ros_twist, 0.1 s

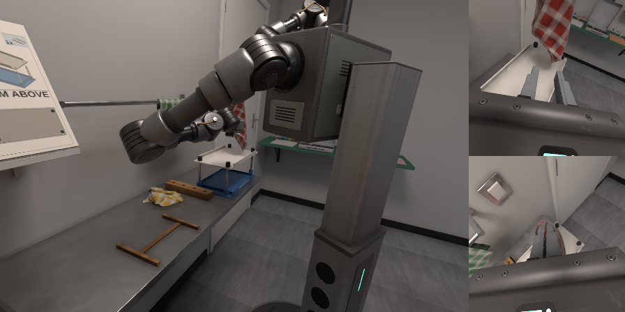R 594 -86 496, 71 -10 -70, -14 -99 0, 2. L 445 55 312, 69 -64 -34, -68 -73 0, 28. Base. Camera -382 667 487, 76 -58 -28, -59 -81 7

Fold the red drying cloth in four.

right_twist: {linear: {x: -0.005, y: 0.001, z: 0.010}, angular: {x: -0.01, y: 0.00, z: 0.49}}
right_gripper: {position: 0.003}
left_twist: {linear: {x: 0.000, y: 0.000, z: 0.000}, angular: {x: 0.00, y: 0.00, z: 0.00}}
left_gripper: {position: 0.028}
cmd_vel: {linear: {x: 0.000, y: 0.000}, angular: {z: 0.00}}
